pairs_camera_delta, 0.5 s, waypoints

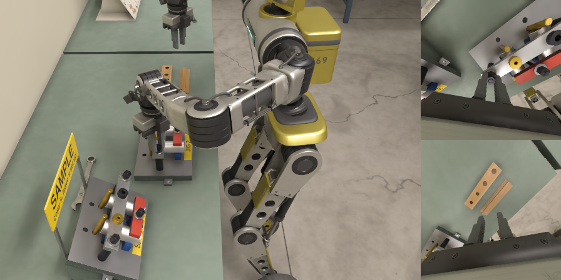R -113 -351 1573, -1 76 65, 60 -52 61, 28. L -150 16 1234, 0 76 65, 73 -44 52, 16. Base. Camera 924, 0 -76 -65

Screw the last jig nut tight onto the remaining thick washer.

R: position x=+0 y=+0 z=+0 rotation rx=+0.2 ry=-0.4 rz=-0.2 | L: position x=+0 y=-1 z=-1 rotation rx=+0.0 ry=-0.2 rz=-0.1 grip=+15 | base forward=+0 left=+0 turn_left=+0.0
